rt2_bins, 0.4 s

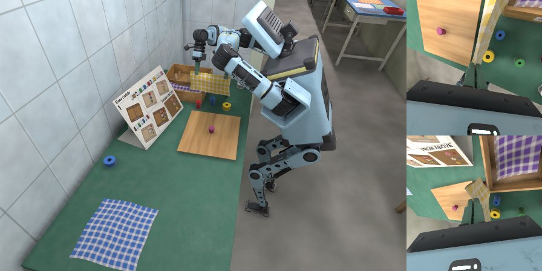R 593 24 222, -7 38 -92, 14 -91 -39, 2. L 416 -4 221, -6 37 -93, 15 -91 -38, 2. Base. Camera 83 1210 912, 26 -68 -68, -92 -38 3

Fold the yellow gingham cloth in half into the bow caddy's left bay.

0 128 128 128 128 128 128 255 128 128 128 128 128 128 255 127 109 124
